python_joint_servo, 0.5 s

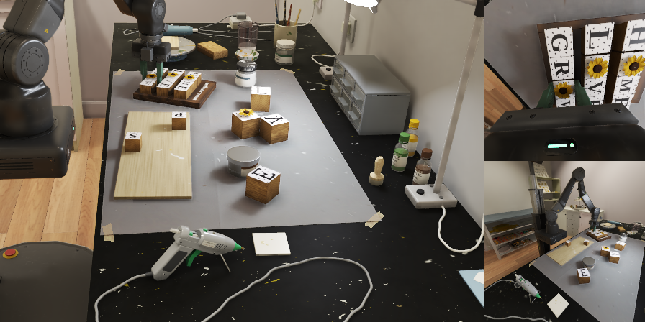R joints -53 45 96 0 39 165, 388 326 42, 0 0 -100, 93 -38 0, 37. Torso joints 416. Base. Camera 371 -1443 764, 15 86 -49, 99 -15 5
arm.servo_j([-0.924, 0.780, 1.677, -0.005, 0.683, 2.885])
arm.gripper.move(0.037)
torso.move(0.416)
base.move(0.000, 0.000, 0.000)

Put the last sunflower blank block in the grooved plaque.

arm.servo_j([-0.922, 0.770, 1.673, 0.000, 0.699, 2.880])
arm.gripper.move(0.052)
